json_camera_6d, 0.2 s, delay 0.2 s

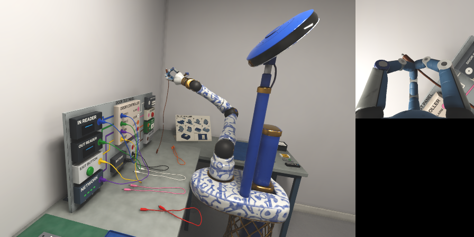R -77 -328 1373, -79 -44 43, -30 89 36, 1, tips 0 -8 130, 9 2 134, -8 2 134. Base. Camera 663, 8 -97 -24
{"arm": {"position": [-0.077, -0.328, 1.373], "rotation": [0.539, -0.150, 0.829, -0.299, 0.886, 0.355], "gripper": 0.001, "thumb": [0.000, -0.008, 0.130], "index": [0.009, 0.002, 0.134], "middle": [-0.008, 0.002, 0.134]}, "base": [0.000, 0.000, 0.000]}

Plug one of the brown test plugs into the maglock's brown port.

{"arm": {"position": [-0.014, -0.289, 1.368], "rotation": [0.538, -0.151, 0.829, -0.296, 0.888, 0.353], "gripper": 0.011, "thumb": [0.000, 0.004, 0.121], "index": [-0.015, -0.009, 0.111], "middle": [0.016, -0.009, 0.111]}, "base": [0.000, 0.000, 0.000]}
